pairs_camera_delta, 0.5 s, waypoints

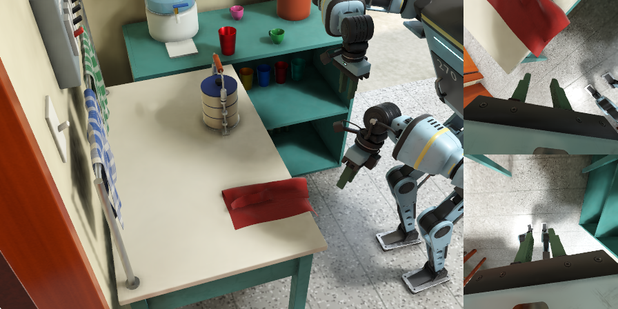R 348 -190 1394, 4 72 69, -45 -60 66, 30. L 307 70 1241, -28 76 58, 63 -31 71, 40. Base. Camera 1145, -3 -72 -69

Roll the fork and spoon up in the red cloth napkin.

R: position x=+0 y=+0 z=+0 | L: position x=-3 y=-7 z=+28 rotation rx=-15.3 ry=+17.6 rz=+25.4 | base forward=+0 left=+0 turn_left=+0.0
